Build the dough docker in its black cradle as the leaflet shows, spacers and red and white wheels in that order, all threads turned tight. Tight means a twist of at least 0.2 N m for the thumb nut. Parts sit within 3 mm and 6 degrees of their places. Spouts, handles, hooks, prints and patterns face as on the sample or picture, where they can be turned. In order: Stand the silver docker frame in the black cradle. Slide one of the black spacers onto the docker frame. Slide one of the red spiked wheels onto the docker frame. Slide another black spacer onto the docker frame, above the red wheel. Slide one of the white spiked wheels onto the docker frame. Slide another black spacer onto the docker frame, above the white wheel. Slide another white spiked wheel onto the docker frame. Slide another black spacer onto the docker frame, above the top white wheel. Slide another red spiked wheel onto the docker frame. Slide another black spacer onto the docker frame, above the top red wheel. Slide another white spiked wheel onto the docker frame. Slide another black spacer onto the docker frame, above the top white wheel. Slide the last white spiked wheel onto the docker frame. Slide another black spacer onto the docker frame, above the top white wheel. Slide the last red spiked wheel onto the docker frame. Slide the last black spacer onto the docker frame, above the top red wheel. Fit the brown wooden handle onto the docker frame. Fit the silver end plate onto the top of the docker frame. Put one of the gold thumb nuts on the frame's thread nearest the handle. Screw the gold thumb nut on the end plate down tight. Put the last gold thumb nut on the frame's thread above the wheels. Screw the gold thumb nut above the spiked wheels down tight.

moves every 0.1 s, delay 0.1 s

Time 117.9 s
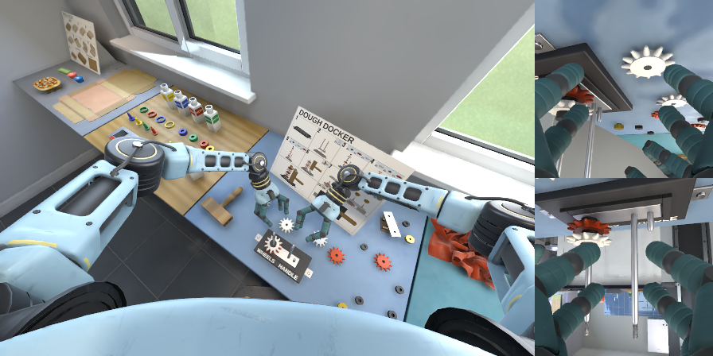C556 R536653299433563460552500414032t519475631i519524631m481524631r481476631e615578264 L512663317532583454580501559057t518537631i519463631m481463631r481537631e443577303

R572515483500564497500
R567514485499559496500
R562513487499554495500
R553513489498547495500
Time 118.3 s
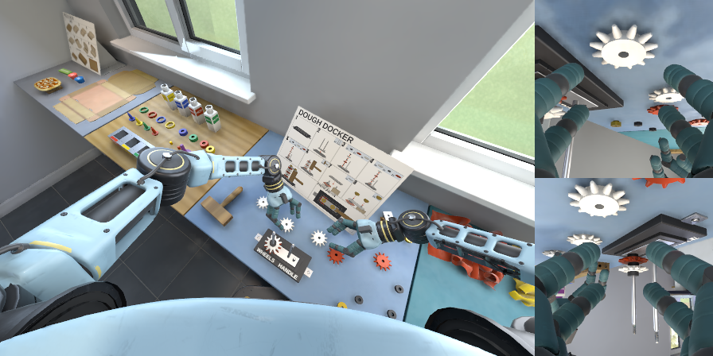C556 R561658296426565516479500402032t519475631i519524631m481524631r481476631e627565239 L517664317533582453582500557057t518537631i519463631m481463631r481537631e447579303

R543511491498538495500
R533509493497531496500
R527506494497527497500
R524505495498525497500
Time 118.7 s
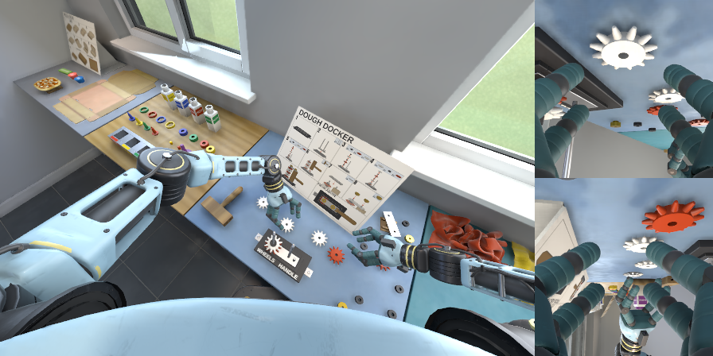C556 R576662294443569545438500422032t519475631i519524631m481524631r481476631e628558234 L517664317533582453582500557057t518537631i519463631m481463631r481537631e447579303

R524505495498525497500
R525506495497527497500
R525506495496527497500
R518505496496519497500
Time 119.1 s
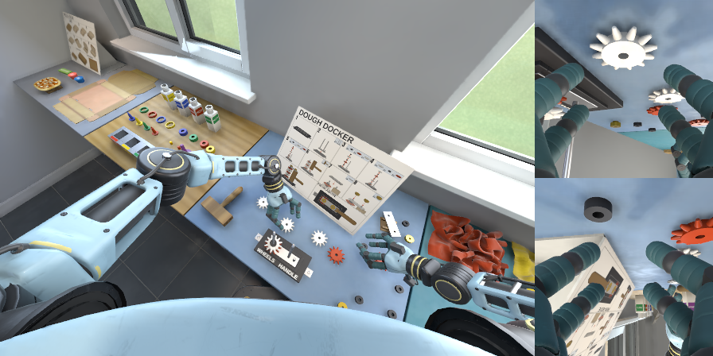C556 R585664293461572558417499445032t519475631i519524631m481524631r481476631e628556232 L517664317533582453582500557057t518537631i519463631m481463631r481537631e447579303

R510502497498510498500
hold
hold
hold
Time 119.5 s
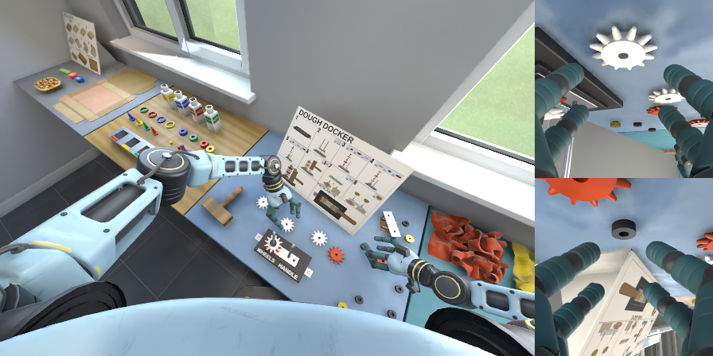C556 R589665292470574560410500456032t519475631i519524631m481524631r481476631e628556232 L517664317533582453582500557057t518537631i519463631m481463631r481537631e447579303

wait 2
R498499500 L498499500
R497499500
hold
L498500499
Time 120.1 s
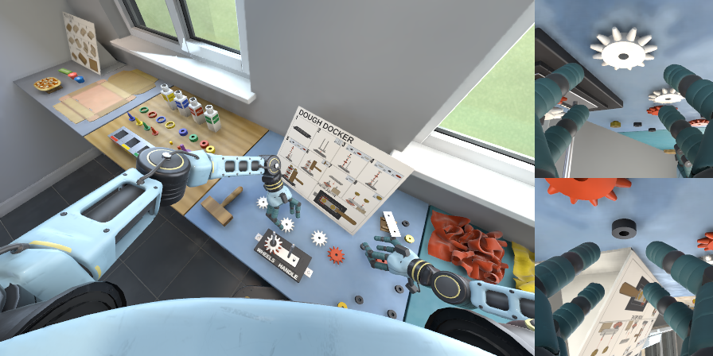C556 R589665292470574560410500456032t519475631i519524631m481524631r481476631e628556232 L517664317533582453582500557057t518537631i519463631m481463631r481537631e447579303

hold
hold
L499500498500501500500
L501502496
L503505493
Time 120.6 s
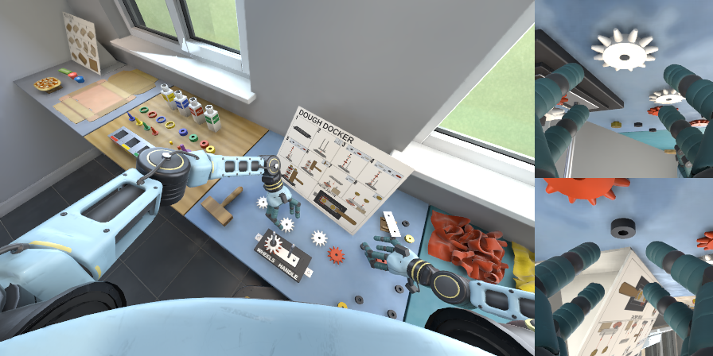C556 R589665292470574560410500456032t519475631i519524631m481524631r481476631e628556232 L517665316532582453583500556057t518537631i519463631m481463631r481537631e448579302

L505510490500501500500
L506513489
L505514491
L503513493
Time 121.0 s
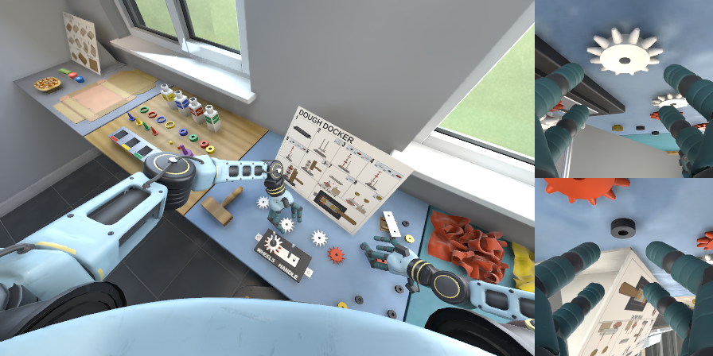C556 R589665292470574560410500456032t519475631i519524631m481524631r481476631e628556232 L519669313532582452583500556057t518537631i519463631m481463631r481537631e450582301

L501510496
L500507498t500494500i500506500m500506500r500494500
Lt500488500i500512500m500512500r500488500
L499501499t500488500i500512500m500512500r500488500
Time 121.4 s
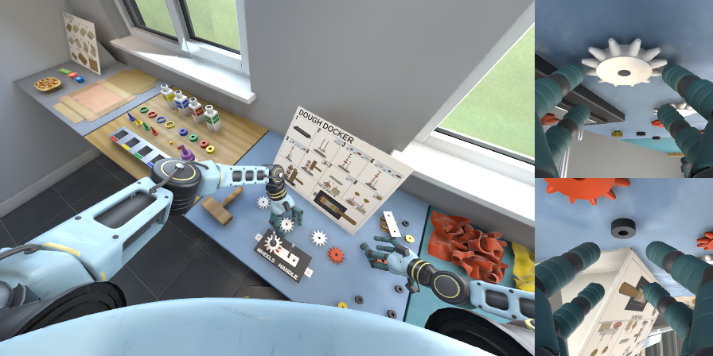C556 R589665293470574560410500456032t519475631i519524631m481524631r481476631e628556232 L520672313532582452583500556049t518532632i519467631m481468631r481532631e452584300

Lt500496499i500506499m500505499r500495499
L499501499500501500500t501490497i500516496m500514496r500486496
Lt501484495i500525492m500522493r500479493
Lt500483495i500526492m500522493r500479493
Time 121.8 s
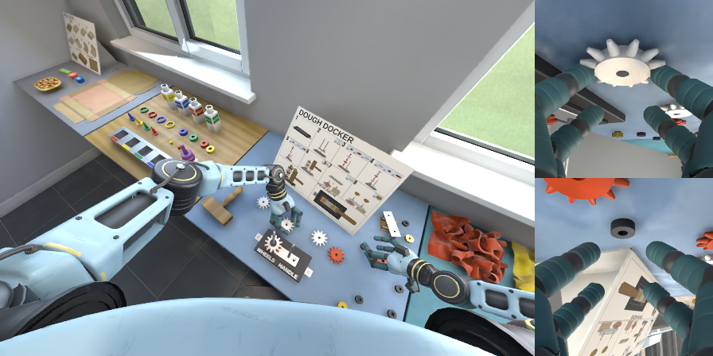C556 R589665293470574560410500456032t519475631i519524631m481524631r481476631e628556232 L520672313531582452583500555039t518526631i519471631m481483628r481517628e453584300

Lm500513495
Li500526492m500505498r500495499
hold
Lm500501500
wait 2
L498498499
L498495499
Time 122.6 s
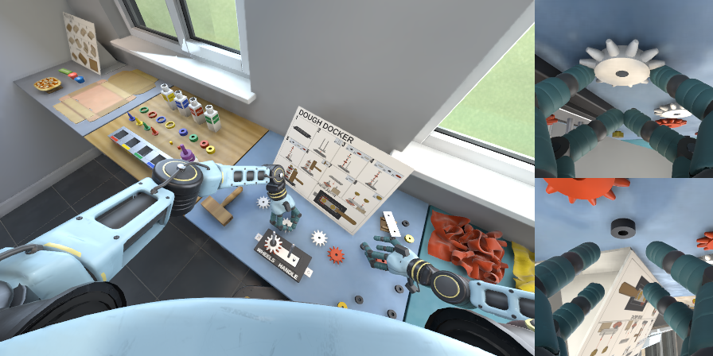C556 R589665293470574560410500456032t519475631i519524631m481524631r481476631e628556232 L520672313531582452583501555039t518526631i519471631m481493626r481507625e453584300

L498485499501498500500t500486497i500523494m500499501r500501501
L498474498501496500500t500491498i500516497m500493503r500508503
L496458496500491500500t500493498i500513497m500491503r500510503e468467517
L494445494500485499500t500492498i500514497m500493502r500507502e460457518
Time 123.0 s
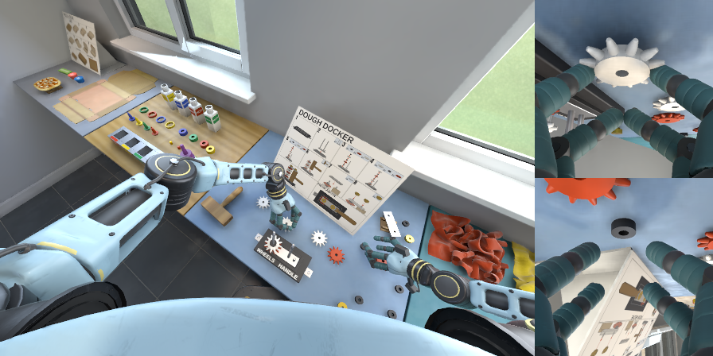C556 R589664292470574560410500456032t519475631i519524631m481524631r481476631e628556232 L520666312532583454582500558039t518526631i519471631m481490627r481510627e446578303

L491434490499478499500t500490498i500516496m500499500r500501500
L488428485499473499500t500489497i500519495m500504498r500496499
L485428478499470499500t500487497i500521494m500506498r500493498
L483432471499469499500t500485496i500524493m500507497r500492497
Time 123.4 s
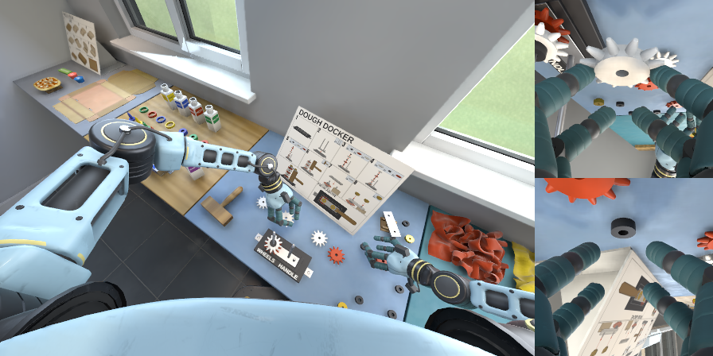C556 R589664292470574560410500456032t519475631i519524631m481524631r481476631e628556232 L517644309544583465563499577039t518526631i519471631m481488627r481513628e427557306

L484445470498472499500t500484496i500526492m500507497r500493497
L486460473498478499500
L491477482498487500500m500502499r500498499
L495490491t500485496i500525493m500501500r500499500
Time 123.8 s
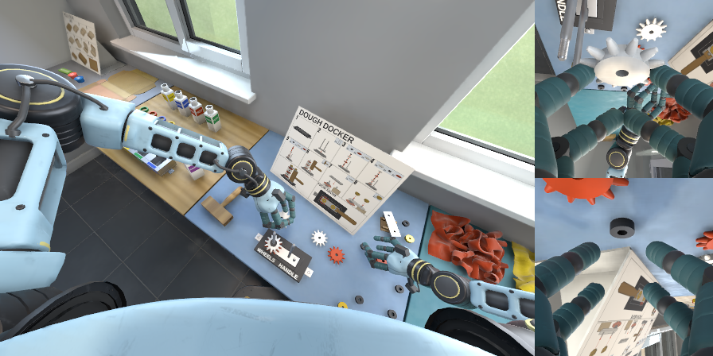C556 R589664293470574560410500456032t519475631i519524631m481524631r481476631e629556232 L513626301554582480536499593039t518526631i519471631m481493625r481507625e419538303

L498497497499498500500t500488497i500521495m500497502r500503502
Lt500492498i500513497m500491503r500510503
Lt500494499i500511498m500489504r500511504
hold
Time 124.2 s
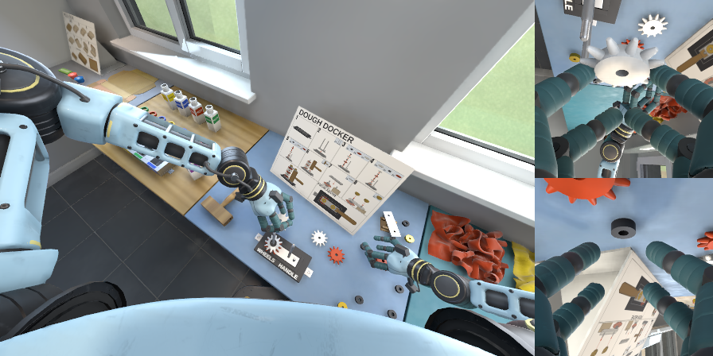C556 R589664293470574560410500456032t519475631i519524631m481524631r481476631e628556232 L512624299554582481533500595039t518526631i519471631m481488627r481512628e418537302

L499500498t500493499i500513497m500497501r500503501
L497501496
L494502493m500501499r500499499
L491502489
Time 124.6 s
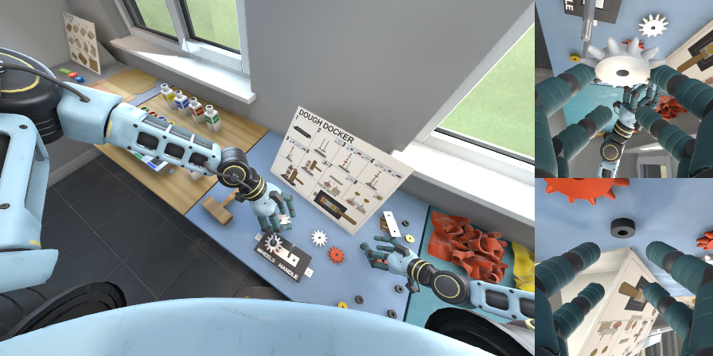C556 R589664293470574560410500456032t519475631i519524631m481524631r481476631e628556232 L512625299554582481533500595039t518527631i519472631m481483629r481517629e418537302

L489503485
L489503485
L491503488
L494504492
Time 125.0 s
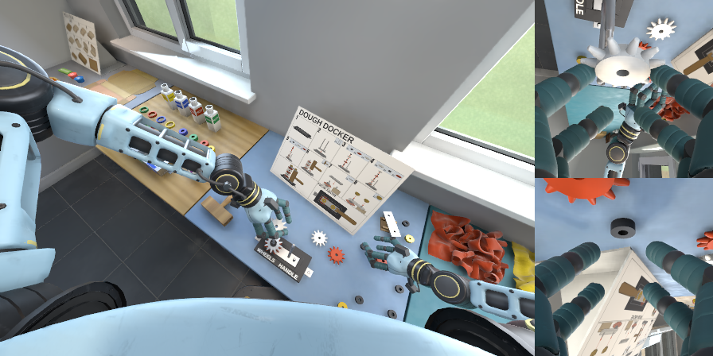C556 R589664293470574560410500456032t519475631i519524631m481524631r481476631e628556232 L508626295554582481533500595039t518527631i519472631m481484628r481516629e417535301

L497506496
L499508498
L499508499
L499505499
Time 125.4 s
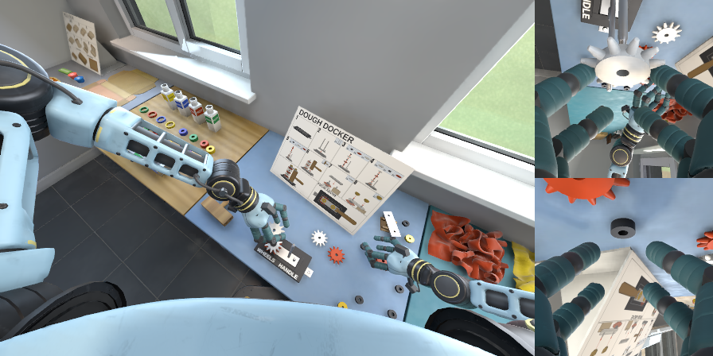C556 R589664293470574560410500456032t519475631i519524631m481524631r481476631e628556232 L508628293554582481533500595039t518527631i519472631m481484628r481516629e418536302

hold
hold
hold
R499503502504500502500 L499504499t500494499i500510498m500498501r500503501
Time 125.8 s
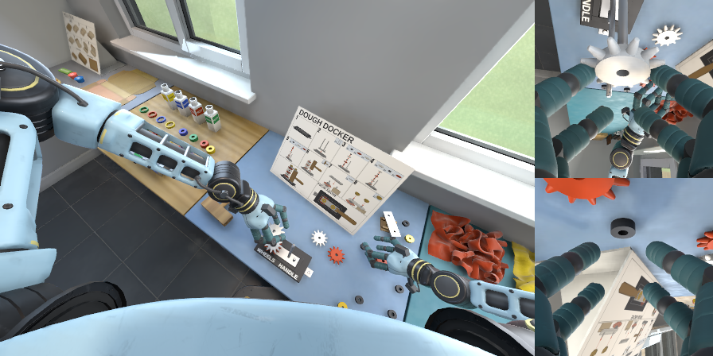C556 R589664293470574560410500456032t519475631i519524631m481524631r481476631e628556232 L508629293554582481533500595039t518527631i519472631m481484628r481516629e418536302

R498506504510500504500 L499510499t500495499i500508498m500496501r500504501
R496510507515500507500 L499520499t500496499i500507498m500495501r500505501e511508506
R494512507518500509500 L499529499i500507499m500496501r500504501
R494513507516500508500 L499539499
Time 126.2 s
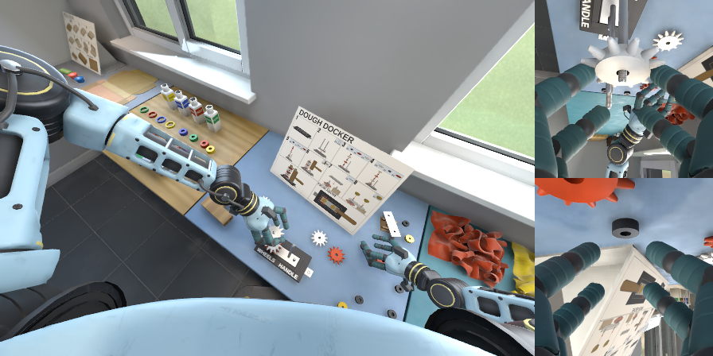C556 R588668295465562570410500456032t519475631i519524631m481524631r481476631e628563234 L508635293554582481533500594039t518527631i519471631m481480630r481520630e421539304

R495512504512500506500 L498545499e513532508
R496510502507500503500 L498544499e505541505
R497506501t500504500i500495500m500495500r500505500e498509502 L498540499e498543501
R498503500e499505505 L498530499e496534499
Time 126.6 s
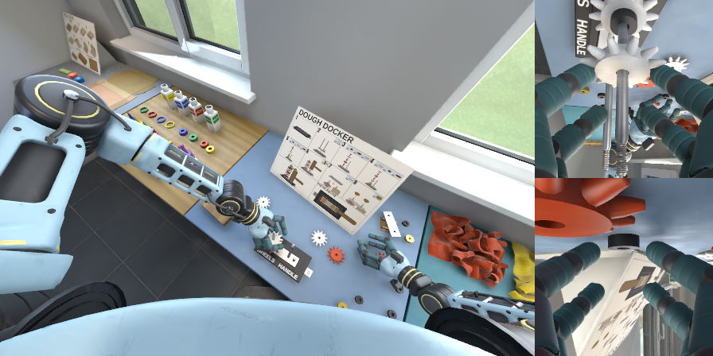C556 R586671297462552577410500456031t519476631i519523631m481523631r481477631e626570236 L508650293554582481533500594039t518527631i519471632m481479630r481522630e423551306

Rt500504500i500495500m500495500r500505500 L498520499e496525498
Rt500504500i500495500m500495500r500505500 L499510500e496515498
Rt500504501r500504500 L499504500i500506498m500499500e496509498
Rt500504500 Lt500499500i500503499m500496501r500503501e494509497
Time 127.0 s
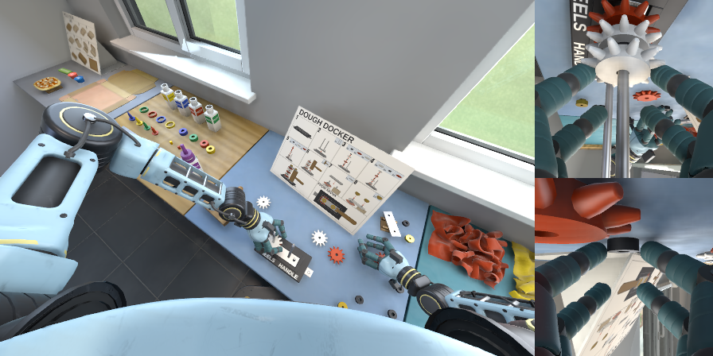C556 R587671297462552577410500456022t519481631i519520632m481517631r481483631e626570237 L508656293554582481533500594039t518527631i519472631m481479630r481522630e422558305

Rt500502499i500493498m500496499r500504499 Lt500503500i500499499m500491501r500508501
Lt500506500i500495500m500489501r500511501
Rt500502499i500492498m500496499r500504499 Lt501507500r500510500
Rm500497499 Lt501506500i500494500m500494500r500506500
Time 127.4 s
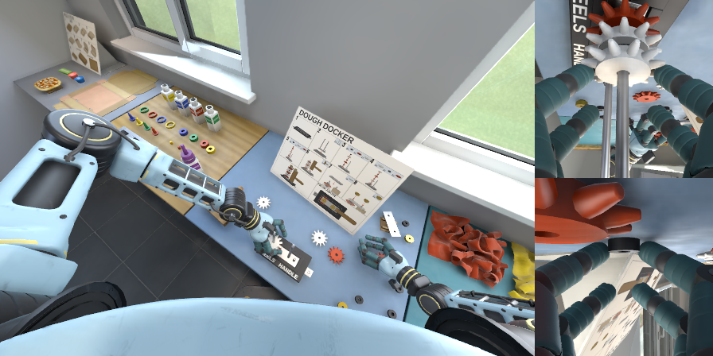C556 R587671297462552577410500456020t518482631i519518631m481513630r481486630e626571237 L508656293554582481533500595047t518532631i519469631m481469631r481531631e421560305

Lt500502500m500497500
Ri500494499 Li500499500
hold
hold
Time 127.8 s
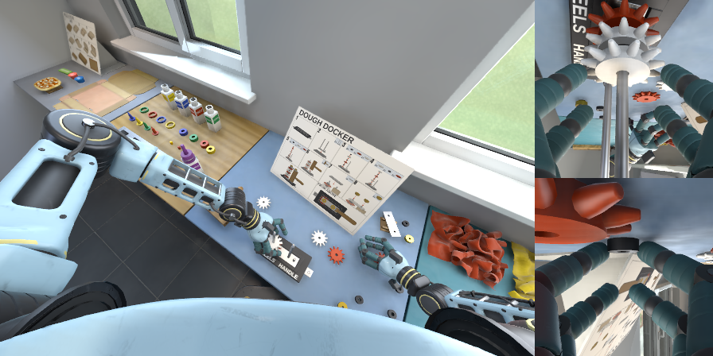C556 R587671297462552577410500456019t518482631i519518632m481512630r481488630e626571237 L508656293554582481533500595052t518534631i519466631m481467631r481533631e421560305

R500498500 L498495500e493501498
R499494500 L495489501e486502495
R495486500501496499500i500495499 L487481503e474500490
R488477499501491500500 L477476506t500495500i500505500m500505500r500495500e463499484
